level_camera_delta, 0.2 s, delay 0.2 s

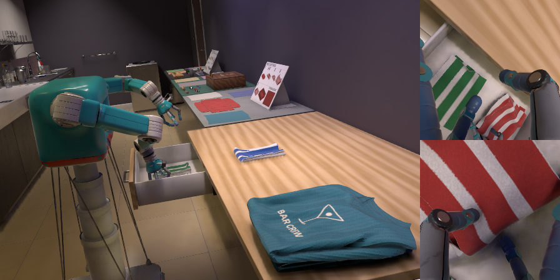R -300 687 1666, 28 96 1, -96 28 -2, 37, tips 0 -25 123, 96 0 109, 0 25 123, -91 0 113. L -224 449 1896, 53 85 8, 83 -53 15, 33, tips 0 23 123, 93 0 112, 0 -23 123, -91 0 113. Base. Camera 1357, -3 29 96, 99 11 0

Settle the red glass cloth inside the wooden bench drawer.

R500504501500500500501t500500500i500500501m500500500r497500497 L500501500500500500501t500500500i503500497m500500500r496500496 B500500500
